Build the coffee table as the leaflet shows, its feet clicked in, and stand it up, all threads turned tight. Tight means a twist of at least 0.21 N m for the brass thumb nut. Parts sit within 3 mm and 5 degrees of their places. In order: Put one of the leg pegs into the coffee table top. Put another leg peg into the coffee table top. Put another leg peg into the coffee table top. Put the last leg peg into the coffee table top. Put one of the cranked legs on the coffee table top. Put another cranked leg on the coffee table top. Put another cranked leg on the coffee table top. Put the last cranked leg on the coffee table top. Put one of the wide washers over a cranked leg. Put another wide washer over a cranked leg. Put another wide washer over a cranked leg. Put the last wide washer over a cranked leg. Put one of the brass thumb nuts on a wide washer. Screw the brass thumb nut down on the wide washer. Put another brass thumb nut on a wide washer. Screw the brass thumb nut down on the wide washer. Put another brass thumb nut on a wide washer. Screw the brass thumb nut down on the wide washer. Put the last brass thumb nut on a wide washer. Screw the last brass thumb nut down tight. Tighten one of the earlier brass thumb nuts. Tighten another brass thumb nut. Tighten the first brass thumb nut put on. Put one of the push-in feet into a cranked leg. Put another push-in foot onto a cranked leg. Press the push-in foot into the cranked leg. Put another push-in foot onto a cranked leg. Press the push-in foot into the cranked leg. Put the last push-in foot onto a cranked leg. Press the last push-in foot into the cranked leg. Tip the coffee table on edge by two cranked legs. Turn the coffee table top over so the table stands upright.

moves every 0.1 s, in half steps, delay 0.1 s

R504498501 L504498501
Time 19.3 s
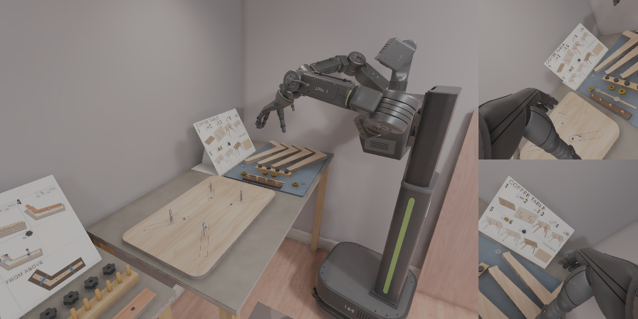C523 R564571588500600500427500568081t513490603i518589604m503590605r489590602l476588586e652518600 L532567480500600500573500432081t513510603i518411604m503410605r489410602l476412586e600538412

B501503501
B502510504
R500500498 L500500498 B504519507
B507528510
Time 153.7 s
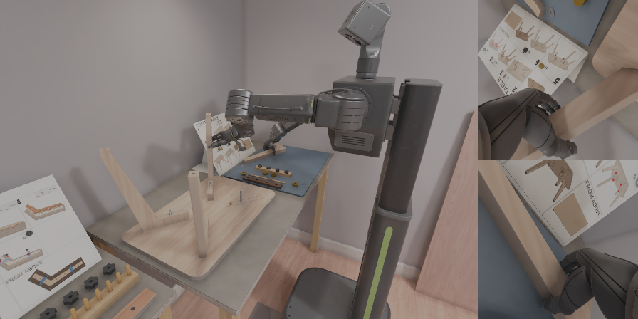C523 R550646617525594523432500573043t513510604i517565605m503566605r489566602l476561592e618564584 L467603530407532484503465406059t513497605i517425606m504426606r489426602l478426592e499543447

Ll499497499
R503500495t499531492r501494499 Ll499497499
R505486497e509488504
R507466497 L499500496
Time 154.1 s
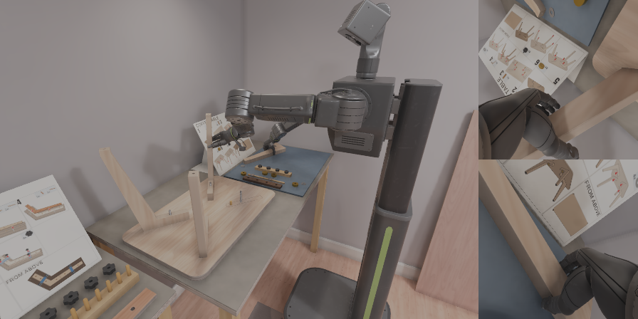C523 R550646617525594523432500573043t513510604i517565605m503566605r489566602l476561592e618564584 L467603530407533484503465406067t512501605i517421606m503421605r489421602l477421590e499543447

R508438500t499528493i500483496m501491498r500495499
R510420494t501531492i500481496 L503498495
R504402474491492504500t500528493i500483496 L519494498
R495396446482482508500t501532492i500482496 L537490500
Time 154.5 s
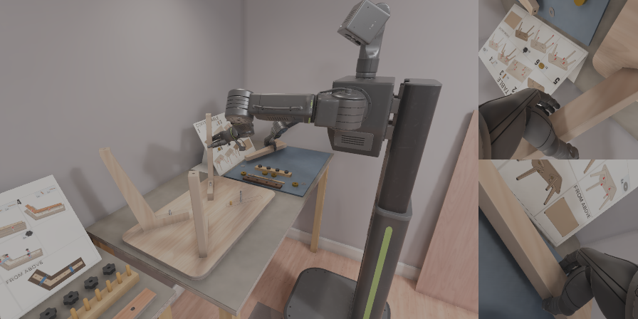C523 R552636617525594523432500573043t512510604i518565605m504566605r490566602l476561592e624557586 L468603530407532484503465406067t512501605i517421606m503421605r489421602l477420590e499543447

R483406410470470514500 L561482503
R473420386463462519500 L575472494503500497500
R467432370457456519500i499482496e547470500 L577464455516500483500e499474487
R464438361455454521500e537474500 L569456408530502467500e478470424
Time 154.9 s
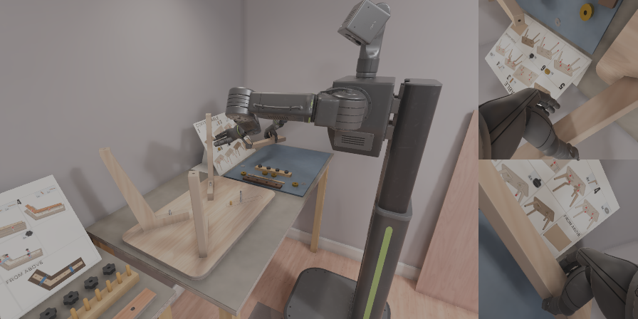C523 R549622605516598512422505562043t512510604i518565605m504566605r490566602l476561592e630553586 L476600531407533485503465406067t512501605i517421606m503421605r489421602l477420590e500541448

R463442357453454520500 L553452368538500455500e471474369
R466444354451454518500 L537450348544498450500e480484336
R468448356449454518500 L520452341544496448500e499490316
R472452357449454518500 L504450339546492447500e525494307
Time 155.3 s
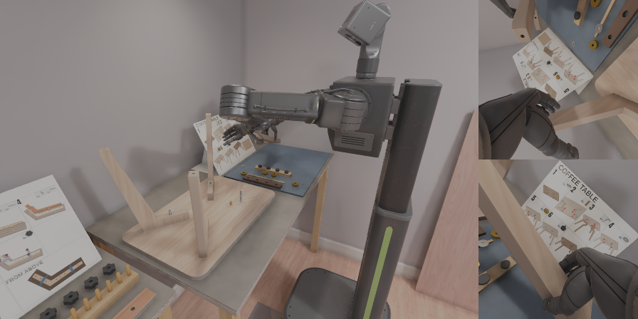C523 R543612581504599488408509537043t512510604i517565605m504566605r489566602l476561592e633549587 L487593514417555494497484401067t512501605i517421606m503421605r489421602l477420590e495537423

R472456357447454517500t503532492 L487452340544488448500e551498302
R472458355445454517500 L471452340544484448500e577502312
R472464353445456517500 L456452343543480452500
R472468353443458516500 L448452343543474454500
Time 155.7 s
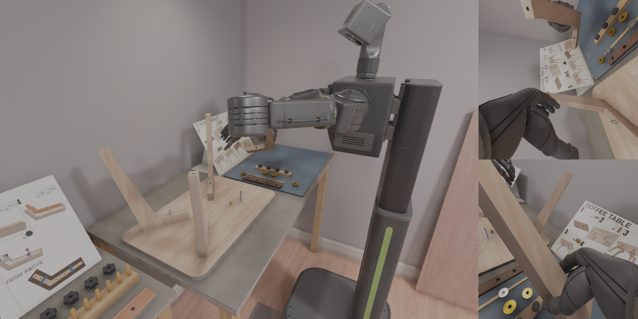C523 R539604556503592460401506508043t512510604i517565605m504566605r489566602l476561592e630549587 L487585487437578508502511401067t512501605i517421606m503421605r489421602l477420590e504538383

R472474353443460516500 L446454343544470458500
R472476353442462514500 L448452342543466460500
R471482350442464514500 L455452341544462465500
R469484348441466516500 L465452339544460468500e620542436
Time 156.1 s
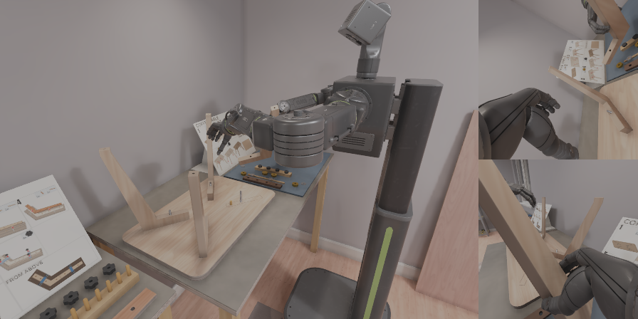C523 R534599531509574434402496483043t513510604i517565605m504566605r489566602l476561592e620556586 L479577462456588521523533409067t512501605i517421606m503421605r489421602l477420590e527543357

R467490348439466516500 L476454337545458473500e624546449
R467494352441468516500 L484458345544460477500e616548464
R469506367446472513500 L491472388532472484500e578536482
R475520388454478513500 L495486438e534518493
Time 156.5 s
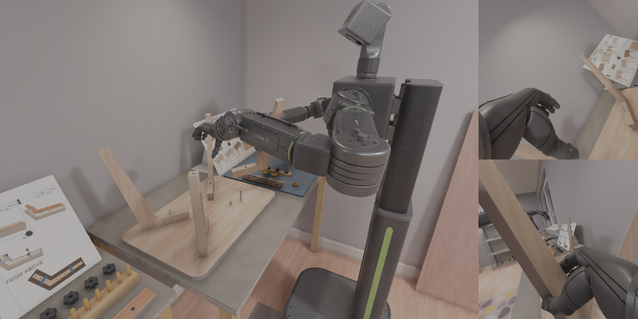C523 R529595503521546414409476465043t513510604i517565605m504566605r489566602l476561592e603578575 L475568434465586536553550432067t512501605i517421606m503421605r489421602l477420590e554553346

R483536427470488508500e493588437
R490542461 L498502489
R497530485 L500502492500500498500
hold
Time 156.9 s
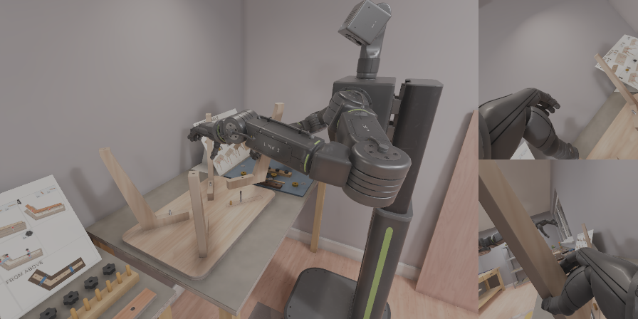C523 R526600491526532409413467463043t513510604i517565605m504565605r489566602l476561592e599588566 L474566430465585539556552436067t512501605i517421606m503421605r489421602l477420590e556554346

R501506494500500500500
hold
hold
R498500498 L500504492
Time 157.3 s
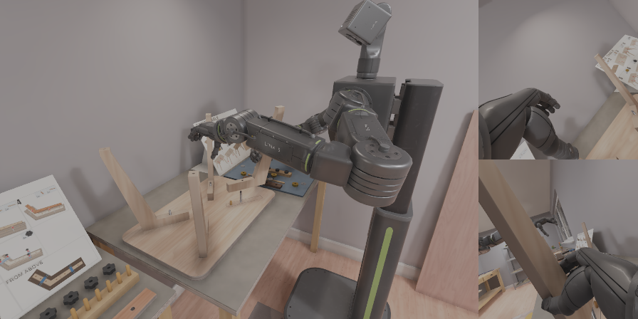C523 R526602491526532409413466463043t513510604i517565605m504565605r489566602l476561592e599590565 L475566430465585539557552436067t512501605i517421606m503421605r489421602l477420590e556554346

R499502496
R495508493498500502500
R495512493496500501500
R495514493
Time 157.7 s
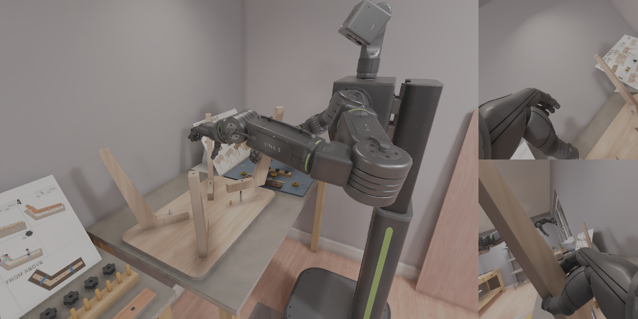C523 R526603490526531409413466463043t513510604i517565605m504565605r489566602l476561592e599591563 L475566430465585539557552436067t512501605i517421606m503421605r489421602l477420590e556554346

R497512495
R499510496
R500508498
R500508498
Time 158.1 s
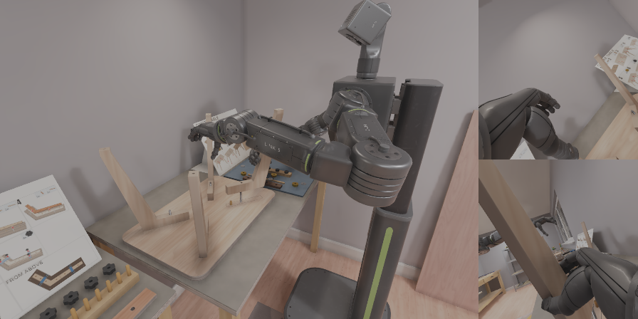C523 R525604490526530408413465464043t513510604i517565605m504565605r489566602l476561592e599592562 L475566430465585539557552436067t512501605i517421606m503421605r489421602l477420590e556554346

R500510498
R501510496
R499510496
R499510496t503532492m499491497r501495500
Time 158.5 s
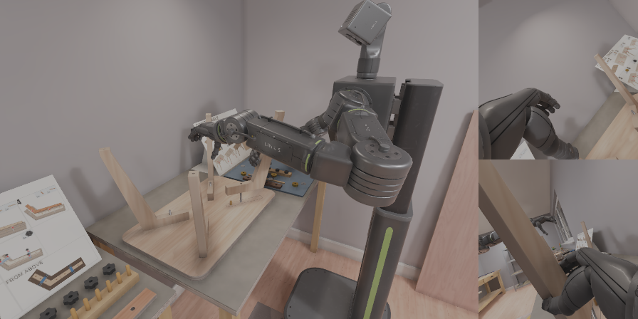C523 R525606490526530408413465464043t512510604i517565605m504566605r489566602l476561592e599593562 L475566430465585539557552436067t512501605i517421606m503421605r489421602l477420590e556554346

R500510498
hold
hold
hold
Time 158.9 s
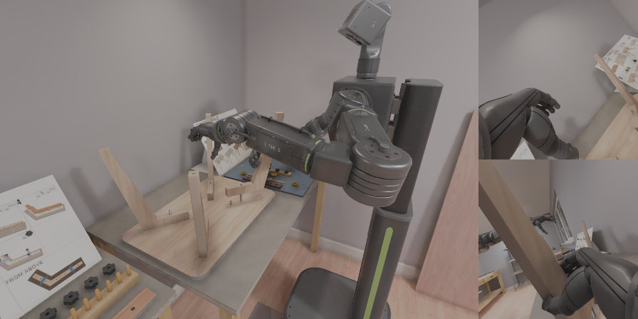C523 R525607490526530408414465464043t512510604i517565605m503566605r490566603l476561592e599593561 L475566430465585539557552436067t512501605i517421606m503421605r489421602l477420590e556554346

R499512496
R497522495
R497532495
R497534495
R499534496
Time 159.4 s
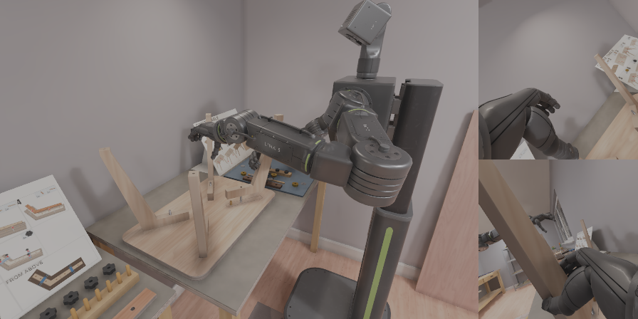C523 R525610490526530408413465464043t512510604i517565605m503565605r490566603l476561592e599595560 L475566430465585539557552436067t512501605i517421606m503421605r489421602l477420590e556554346

R499534496
R500534498
R500532498
R500522498
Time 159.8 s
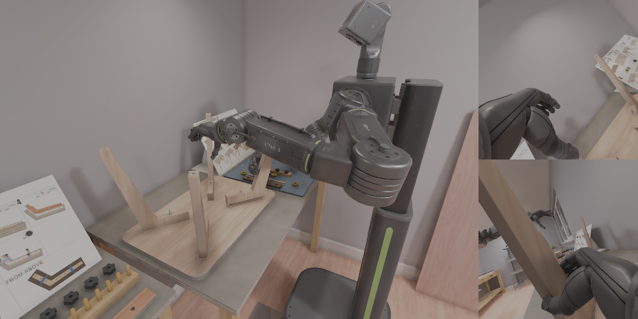C523 R525616489526530408413465464043t513510604i517565605m503565605r490566603l476561592e599597557 L475566430465585539557552436067t512501605i517421606m503421605r489421602l477420590e556554346

hold
hold
hold
hold
